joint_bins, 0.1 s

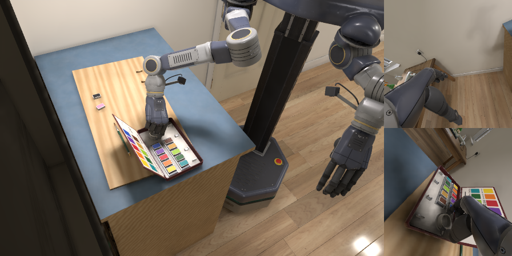R joints -24 97 114 92 -57 -76 -136, 544 -261 36, 20 -16 -97, 61 79 0, 21, tips 15 22 124, 16 71 126, 6 45 63, -10 43 56, -22 42 51. L joints 51 81 -50 95 60 -99 28, 538 282 246, 0 0 -100, -100 0 0, 96, tips 15 12 123, 21 -106 124, 4 -106 125, -13 -107 122, -28 -104 102. Torso joints 520. Base. Camera 1093 145 877, -58 -28 -76, -51 86 8

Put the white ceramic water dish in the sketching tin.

128 128 128 128 129 128 128 15 129 128 128 128 128 128 128 128 128 128 128 128 128 128 128 128 128 128 128 128 128 128 255 128 128 128 128 128 128 128 128 128 128 128 128 128 128 128 128 128 128 128
